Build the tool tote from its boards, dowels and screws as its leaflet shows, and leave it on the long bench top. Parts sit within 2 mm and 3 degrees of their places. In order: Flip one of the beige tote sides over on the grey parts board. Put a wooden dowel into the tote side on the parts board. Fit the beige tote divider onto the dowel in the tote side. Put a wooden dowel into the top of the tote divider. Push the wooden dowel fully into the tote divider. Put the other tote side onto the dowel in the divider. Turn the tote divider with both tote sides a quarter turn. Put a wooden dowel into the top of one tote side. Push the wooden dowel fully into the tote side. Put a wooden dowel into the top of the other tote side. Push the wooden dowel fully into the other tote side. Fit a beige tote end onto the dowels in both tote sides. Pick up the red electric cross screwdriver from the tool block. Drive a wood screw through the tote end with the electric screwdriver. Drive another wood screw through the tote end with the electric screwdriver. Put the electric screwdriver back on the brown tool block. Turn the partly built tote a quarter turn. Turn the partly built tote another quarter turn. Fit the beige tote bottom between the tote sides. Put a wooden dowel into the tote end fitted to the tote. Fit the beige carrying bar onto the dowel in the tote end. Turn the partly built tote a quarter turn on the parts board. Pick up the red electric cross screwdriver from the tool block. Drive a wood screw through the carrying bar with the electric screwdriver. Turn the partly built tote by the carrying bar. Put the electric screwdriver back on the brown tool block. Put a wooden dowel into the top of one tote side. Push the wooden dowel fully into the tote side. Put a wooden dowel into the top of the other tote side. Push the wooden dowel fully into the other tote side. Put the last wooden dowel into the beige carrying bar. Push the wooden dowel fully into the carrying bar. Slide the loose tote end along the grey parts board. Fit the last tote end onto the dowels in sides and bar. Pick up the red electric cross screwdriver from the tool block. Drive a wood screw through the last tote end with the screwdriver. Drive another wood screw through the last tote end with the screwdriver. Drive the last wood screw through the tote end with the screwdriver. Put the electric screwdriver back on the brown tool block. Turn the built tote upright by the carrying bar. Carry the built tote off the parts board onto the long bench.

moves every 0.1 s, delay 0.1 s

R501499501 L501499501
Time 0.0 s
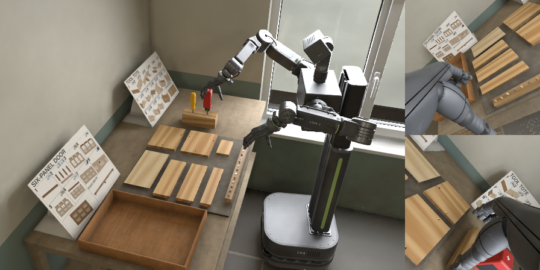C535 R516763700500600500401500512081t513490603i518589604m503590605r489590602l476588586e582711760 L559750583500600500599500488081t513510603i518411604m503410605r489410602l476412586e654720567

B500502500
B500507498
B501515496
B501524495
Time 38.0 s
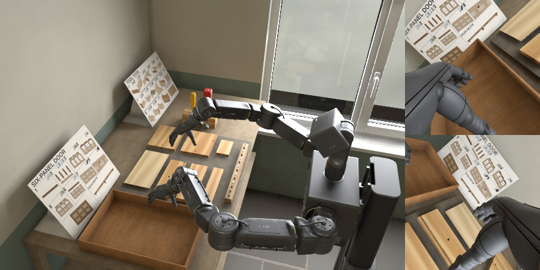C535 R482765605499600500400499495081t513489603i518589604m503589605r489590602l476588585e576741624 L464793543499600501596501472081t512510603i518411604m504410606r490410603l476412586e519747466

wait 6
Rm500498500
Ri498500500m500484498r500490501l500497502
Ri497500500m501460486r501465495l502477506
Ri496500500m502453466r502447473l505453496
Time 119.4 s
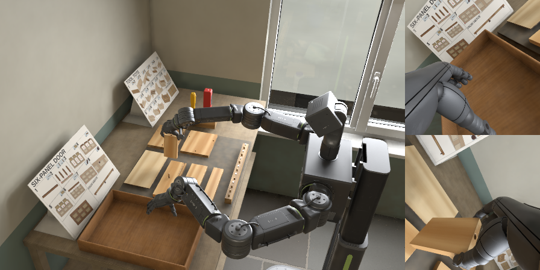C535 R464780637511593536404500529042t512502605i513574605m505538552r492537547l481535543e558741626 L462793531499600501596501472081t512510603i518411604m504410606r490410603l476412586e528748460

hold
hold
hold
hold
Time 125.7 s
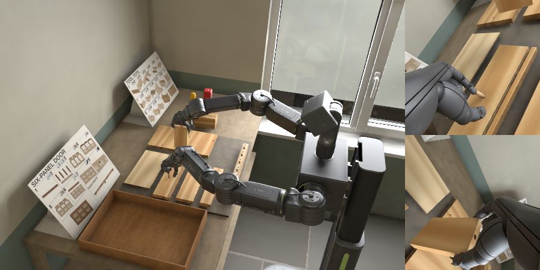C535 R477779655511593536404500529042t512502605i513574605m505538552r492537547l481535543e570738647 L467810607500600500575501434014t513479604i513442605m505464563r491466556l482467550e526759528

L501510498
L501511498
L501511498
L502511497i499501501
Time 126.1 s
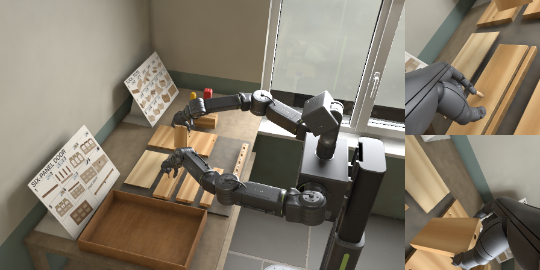C535 R478779655511593536404500529042t512502605i513574605m505538552r492537547l481535543e569738647 L467811607499600501575501434014t513479604i513442604m505464563r491466556l482467550e526760529

L502511497
L500500499500500500500
L500500498499500499500i500500501
Li500500501
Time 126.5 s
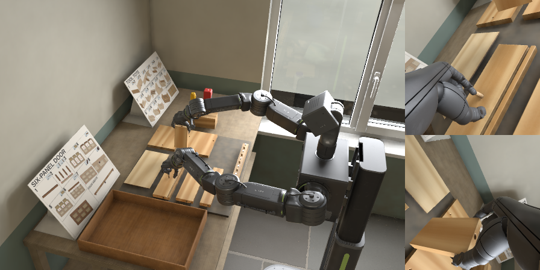C535 R478780655511593536404500529042t512502605i513574605m505538552r492537547l481535543e569738647 L467812607498600502575502433013t513479604i512443605m505464562r491466556l482467550e526761528

L502500497
hold
Li500499500
hold
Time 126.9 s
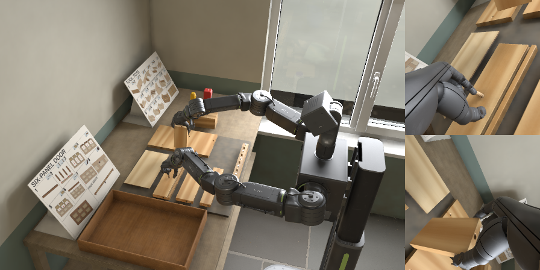C535 R477780655511593536404500529042t512502605i513574605m505538552r492537547l481535543e569738647 L467812607499600501575501433014t513479604i512442606m505464562r491466556l482467550e526761528

hold
L502497498499500500500
L503493497
L502487495
L502482491500499500500
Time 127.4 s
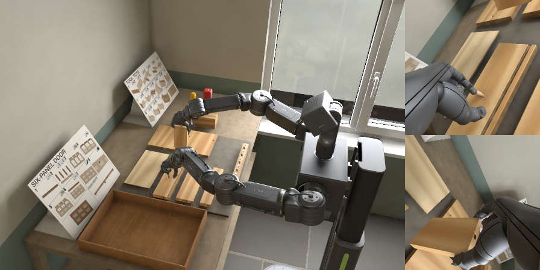C535 R477780655511593536404500529042t512502605i513574605m505538552r492537547l481535543e570738647 L467811607500600500575500433014t513479604i513442606m505464563r491466556l482467550e526760528

L501479483500497500500
L500478473500496500500
L500479461500493499500
L499481451500492499500
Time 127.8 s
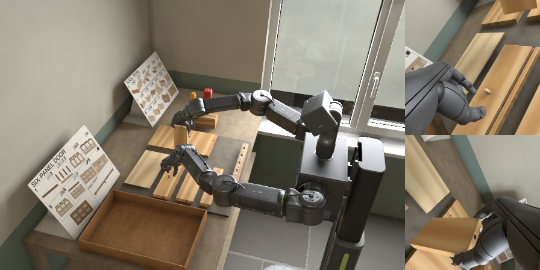C535 R477780655511593536404500529042t512502605i513574605m505538552r492537547l481535543e570738647 L467805603499600499576500435014t513479604i513442606m505464563r491466556l482467550e523757522

R501499498 L499484442500490499500e488491444
R501499497 L499486436500489500500e491490441
R500499494501500500500 L499487433500488500500e495489441
R499499489 L499488432500488499500
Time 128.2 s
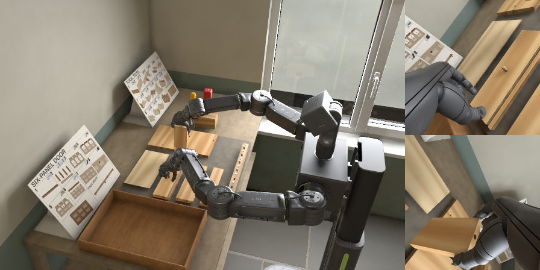C535 R477780655511593536404500529042t512502605i513574605m505538552r492537547l481535543e569738647 L466799585499600500583500444014t513479604i513442606m505464563r491466556l482467550e518754503

R496499481502500500500 L499488433500488499500
R494499474502500499500e487496483 L499488433499488499500
R492499467503500499500e483492477 L499489434499489499500
R490499462504500499500e481489471 L499489437499489499500
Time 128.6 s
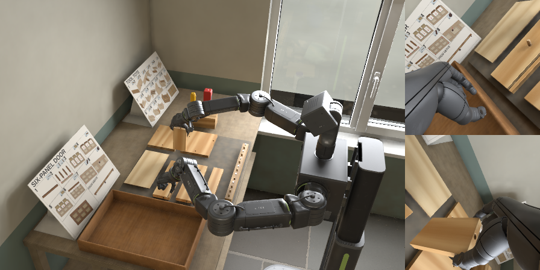C535 R476780650512592538404500529042t512502605i513574605m505538552r492537547l481535543e567738645 L466795562500600500590500457014t513479604i513442606m505464563r491466556l482467550e519751482

R490499459504500499500e480488467 L499491444499490499500
R489499457504500499500e480496466 L499492454499492499500
R489500458504500499500 L499494466499494500500
R489501457504500499500 L500495477500496500500
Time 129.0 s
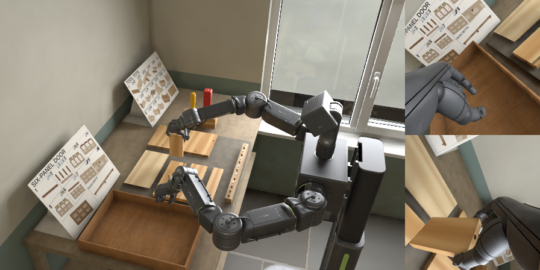C535 R472780637513590542404500529042t512502605i513574605m505538552r492537547l481535543e561734635 L465792543500600499595500467014t513479604i513442606m505464563r491466556l482467550e523750468

R489500458504499499500 L501497487
R490500458504499499500
R491501460504500500500
R492503464504500500500
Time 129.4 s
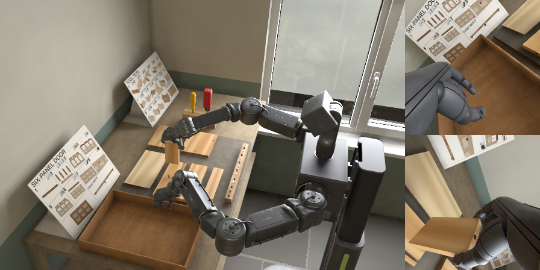C535 R467780622514587546404501529042t512502605i513574605m505538552r492537547l481535543e555735623 L465791536500600499596500471014t513479604i513442606m505464563r491466556l482467550e524749463

R493505471503500500500
R495507478
R498508486501500500500
R500508493501500500500
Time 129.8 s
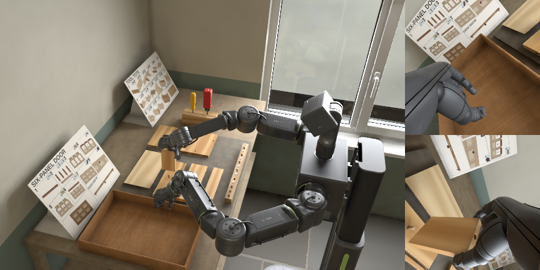C535 R464781612515586549404500529042t512502605i513574605m505538552r492537547l481535543e551737611 L464791536500600499596499471014t513479604i513442606m505464563r491466556l482467550e524749463

R501507497e497511493
R501505500e499511497
R502503500e499510499
hold
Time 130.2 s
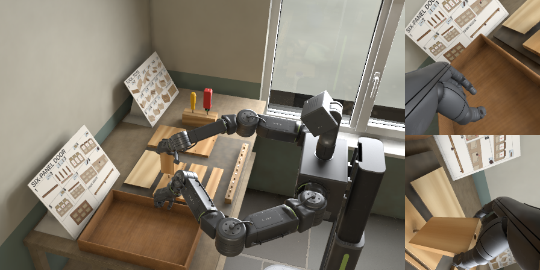C535 R463784609515585550404500529042t513502605i513574605m505538552r492537547l481535543e550740609 L465791536500600499596499471014t513479604i513442606m505464563r491466556l482467550e524749463

hold
hold
hold
hold
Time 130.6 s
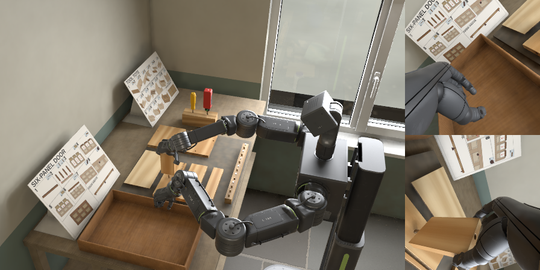C535 R463785609515585550404500529042t513502605i513574605m505538552r492537547l481535543e550741609 L465791536500600499596499471014t513479604i513442606m505464563r491466556l482467550e524749463

R502500502
R503500503
hold
hold
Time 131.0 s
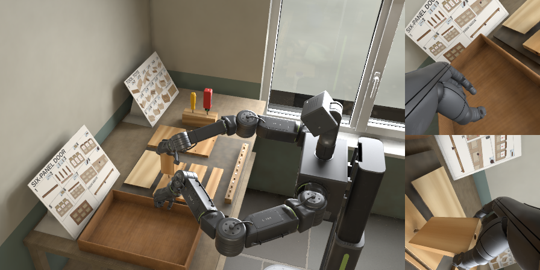C535 R464785609515585550404500529042t513502605i513574605m505538552r492537547l481535543e550741609 L464791536500600499596499471014t513479604i513442606m505464563r491466556l482467550e524749463

hold
R502499501
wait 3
R502500501
Re500498496
R502501501
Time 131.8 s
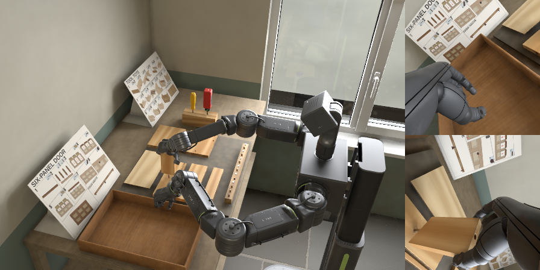C535 R464785610515585550404500529042t513502605i513574605m505538552r492537547l481535543e550741610 L465791536500600499596499471014t513479604i513442606m505464563r491466556l482467550e524749463

R502502501
R503502501
R503502502
R503502502
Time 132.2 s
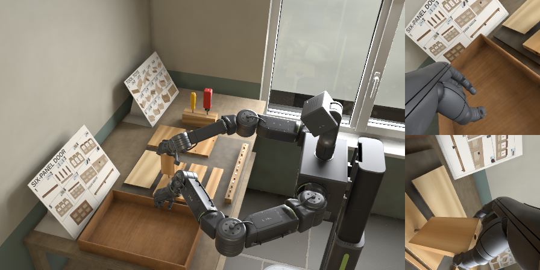C535 R464786610515585550404500529042t513502605i513574605m505538552r492537547l481535543e550741610 L465791536500600499596499471014t513479604i513442606m505464563r491466556l482467550e524749463

hold
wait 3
R502500501
hold
R502501501
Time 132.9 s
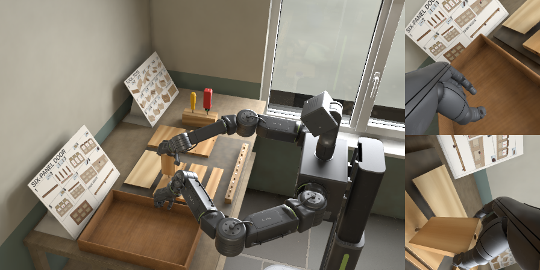C535 R464787610515585550404500529042t513502605i513574605m505538552r492537547l481535543e550741610 L465791536500600499596499471014t513479604i513442606m505464563r491466556l482467550e524749463

R502502501
R502502500
R502502500
hold
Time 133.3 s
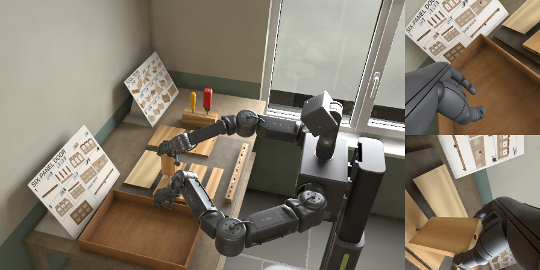C535 R464788610515585550404500529042t513502605i513574605m505538552r492537547l481535543e550741610 L465791536500600499596499471014t513479604i513442606m505464563r491466556l482467550e524749463

R502501501
R502500501
hold
hold
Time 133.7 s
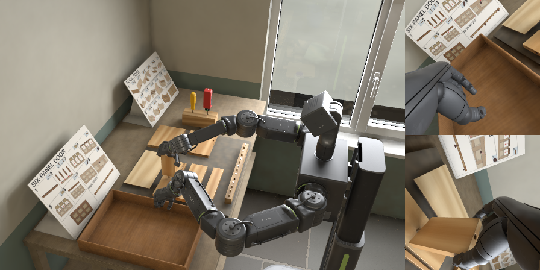C535 R464788610515585550404500529042t512502604i513574605m505538552r492537547l481535543e550742610 L465791536500600499596499471014t513479604i513442606m505464563r491466556l482467550e524749463

hold
Rt502532496i502470495m500500501r500499500
R502500501t504550487i505454485r500499501 L501499501
R502501501t506559479i507446476
R502503501t506559478
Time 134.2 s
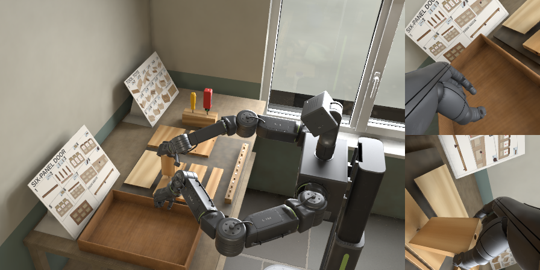C535 R464788610515585550404500529041t512502605i512574605m505538553r492536547l481535543e550742610 L465791536500600499596499471014t513479604i513442606m505464563r491466556l482467550e524749463

R502504501i508444475r500501499
R502506501t507550480i508439475
R502506501
R501507501
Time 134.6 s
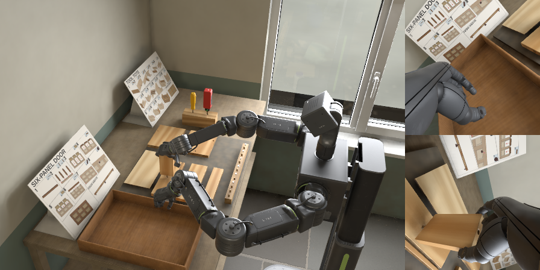C535 R464789610515585550404500529036t509512605i513584602m505538553r492536547l481535543e550742610 L465791536500600499596500471014t513479604i513442606m505464563r491466556l482467550e524749463

R501508501
R501509501
R501509502
R501510502t512544481m500500499
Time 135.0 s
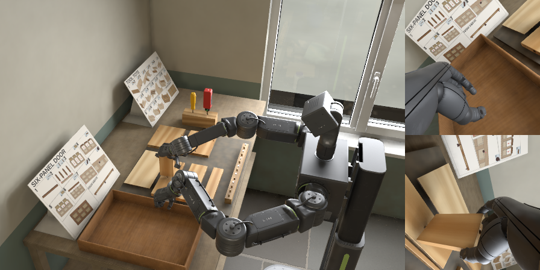C535 R464791610515585550404500529035t507513604i512585601m505538553r492536547l481535543e550743610 L465791536500600499596500471014t513479604i513442606m505464563r491466556l482467550e524749463

R501511502
R501511502
R500512502
R500512502
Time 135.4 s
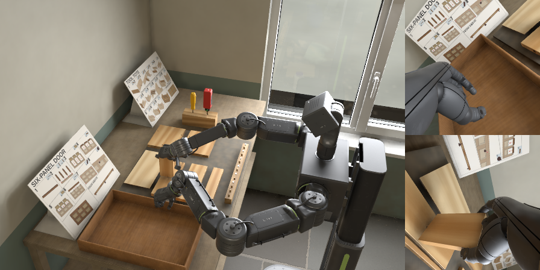C535 R464792610515585551404499529035t507514604i511586600m505538552r492536547l481535543e550744610 L465791536500600499596500471014t513479604i513442606m505464563r491466556l482467550e524749464

R500513502
R501513502t511546480i509436482
R501514502
hold
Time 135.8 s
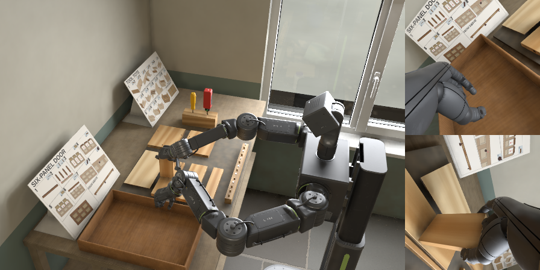C535 R464794610514585551404499529035t506514603i511585600m506538552r492536547l481535543e550745609 L465791536500600500596500471014t513479604i513442606m505464563r491466556l482467550e524749464

R500513503
hold
hold
hold
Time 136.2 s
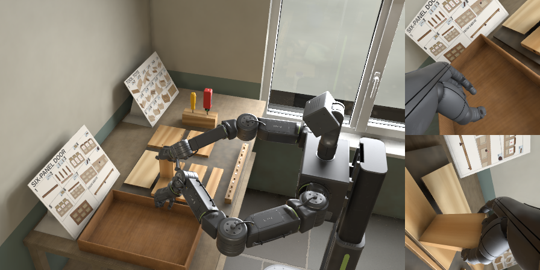C535 R464794610514585551404498529035t506514603i511585600m506538552r492536547l481535543e550746609 L465791536500600500596500471014t513479604i513442606m505464563r491466556l482467550e524750464

R500509503499500498500
R500507503e498508499
R500505503499500497500e500508499
R500503504t508537488i506447492e499507499
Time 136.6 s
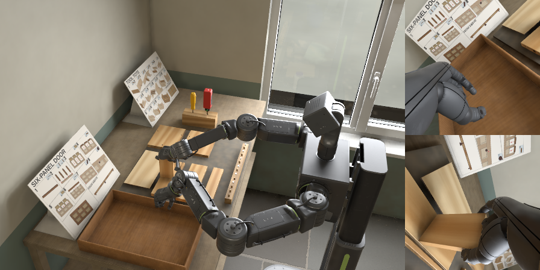C535 R464794610514585550404499529035t506514604i511585600m506538552r492536547l481535543e550746609 L465791536500600500596500471014t513479604i513442606m505464563r491466556l482467550e524750464

Rt503513498i502477502
Rt500499500i498501500
hold
R502503502t500501500i498504498
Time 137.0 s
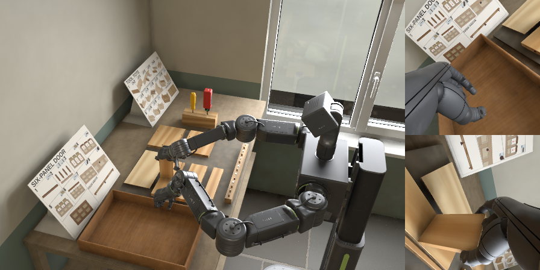C535 R464794610516585550404500529038t506510604i513583601m506537552r492536547l481535543e550747609 L464791536500600499596500471014t513479604i513442606m505464563r491466556l482467550e524750464

Rt500501500i499504499
Rt502494500i500502501m500500504r500499502l500499502
Rt505486501i501502504m500499505r500498503
Rt506483500m500500509r500498506l501498504
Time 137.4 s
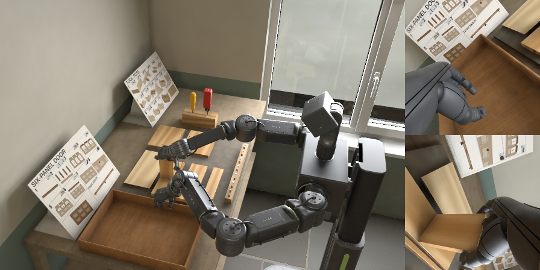C535 R464794610516585550404501529043t506508604i511589600m506537552r492536547l481535543e550747609 L465791536500600499596500471014t513479604i513442606m505464563r491466556l482467550e524750464

Rt504490500i501497503m499500508r500500504l500500503
Rt502497500i501494503m499501507r500500502l501499504
Rt501500500i500493502m499501507r500500502
R502502502i500493502m499502507l501499502
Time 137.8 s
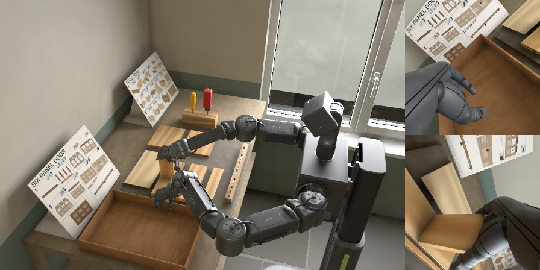C535 R464794610515585550404500529058t512493604i513590603m505535560r492535552l482534548e550747609 L465791536500600499596500471014t513479604i513442606m505464563r491466556l482467550e524750464

R502498502i500494502m500503506r500500502
R502491502i500494502m500503505l500500501
R502480502
R502471502m500501501r500499501
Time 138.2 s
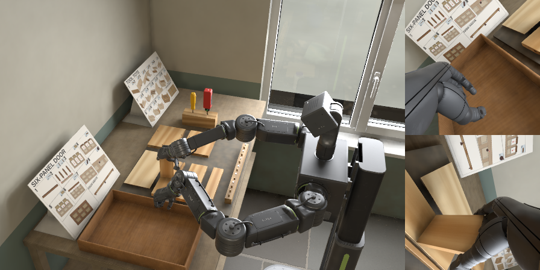C535 R463793610516585550404501529056t512493604i513585605m505537566r492534555l482533550e550746609 L464791536500600499596499471014t513479604i513442606m505464563r491466556l482467550e524750464

R503470501i499500500m500499496
R503476500i500503499
R502486500m500499496
R501494501i500503499m500499498
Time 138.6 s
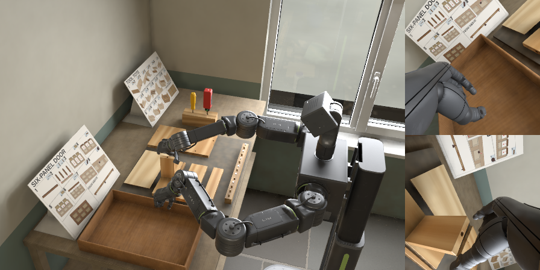C535 R464784611516585550404501529055t512493604i512583606m505537564r492534556l482533550e550742609 L465791536500600499596500471014t513479604i513442606m505464563r491466556l482467550e524749463

hold
R502499501
hold
R503498500t500504501i500499500
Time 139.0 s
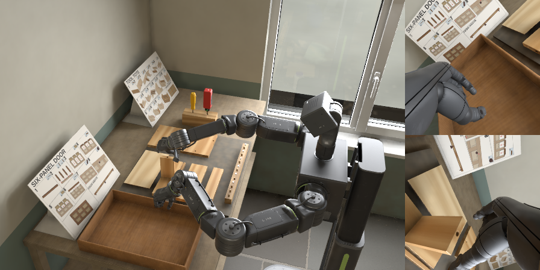C535 R463783611516585550404501529055t512493604i513583606m505537562r492534556l482533550e550741609 L464791536500600499596499471014t513479604i513442606m505464563r491466556l482467550e524750463

R503493501498500500500t500510501i500494500
R503487501496500501500t500513500i500491499
R504482502492500503500e504486511
R506480503488500504500t500508499e506480517
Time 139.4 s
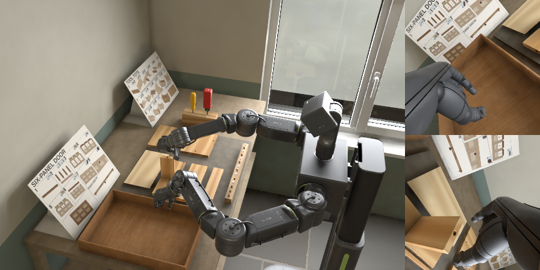C535 R463781610516586548404502529042t512502605i513576607m505536562r492533556l482533550e550740610 L464791536500600499596499471014t513479604i513442606m505464563r491466556l482467550e524750463

R508483503484500505500t500510500i500495499e509481525
R508488503481500506500t500511500i500489500e511488530
R508494503479500507500t500510500i500487500
R508499503479500507500t500503500i500495500
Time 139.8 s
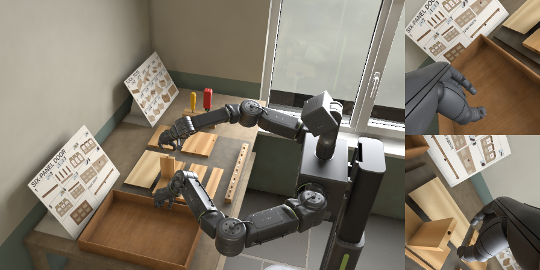C535 R465776611510595531404501529023t512515605i513565605m505536562r492533556l482533550e553733618 L465791536500600499596499471014t513479604i513442606m505464563r491466556l482467550e524749463

R508506503479500506500t502521494i503478494m500500498r500501498l500500498
R508514503481500506500t500502500i500496500m500500501r499500500l501500500
R507521502485500505500t501509498i501491498m500501500l501500500
R506525502489500503500t502523490i503479490m500500498r500500498l500500499
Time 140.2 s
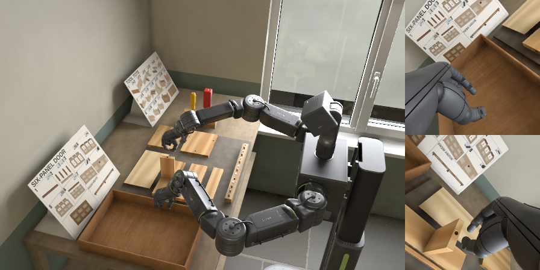C535 R467778611502600508404500529006t513526603i514552604m505536562r491534555l482533549e558735630 L464791536500600499596499471014t513479604i513442606m505464563r491466556l482467550e524749463

R504522501494500502500t500495501i499505501m500500501r500500501l500500501
R502516501m500500501r500500501l500500501
R501508500
hold
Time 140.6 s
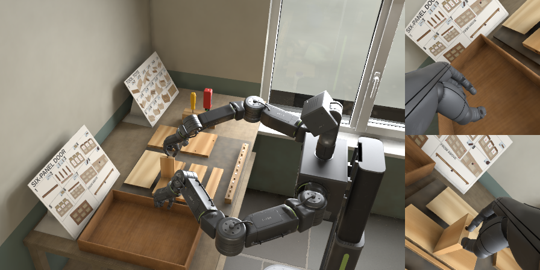C535 R468786611500600501404500529009t513524604i513555604m505537562r491534556l482533550e560739635 L464791536500600499596499471014t513479604i513442606m505464563r491466556l482467550e524749463

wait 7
R501499500
hold
hold
hold
R502501500
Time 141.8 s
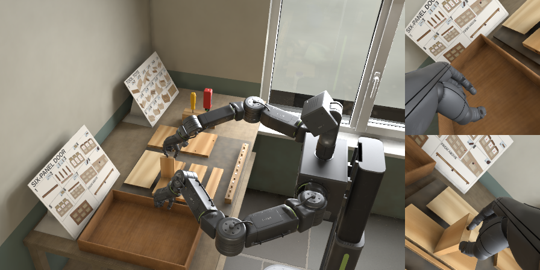C535 R468786611500600501404500529014t513521604i513557605m505537562r491534556l482533550e560740635 L464791536500600499596499471014t513479604i513442606m505464563r491466556l482467550e524749463

R502503500
R502505500
R501505500
R501506500
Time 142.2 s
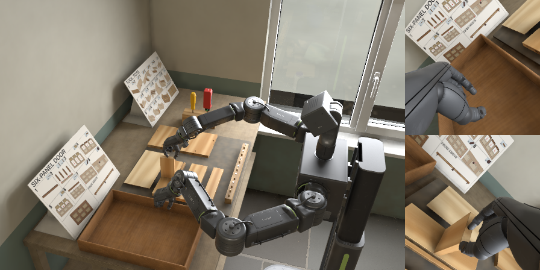C535 R468787611500600501404499529014t513521604i513557605m505537562r491534556l482533550e560740635 L465791536500600499596499471014t513479604i513442606m505464563r491466556l482467550e524749463

R501508500499500499500i500501501
R501510500
R501513500i500501501
R501515500
